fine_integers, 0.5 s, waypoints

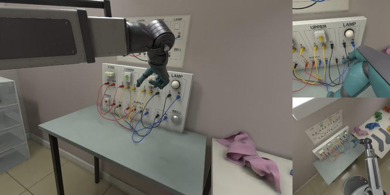R 648 -71 1078, -4 60 -80, 99 -11 -13, 50, tips 15 0 122, 15 94 121, 6 36 87, -9 31 78, -18 32 70. Base. Camera 239 -446 1191, 70 65 -29, 70 -71 8
64758,-7135,107812,-19522,-16730,-5183,5010,1547,28,12217,1498,9446,12112,644,3631,8665,-889,3143,7794,-1832,3184,7034,0,0,0

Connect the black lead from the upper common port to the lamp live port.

done
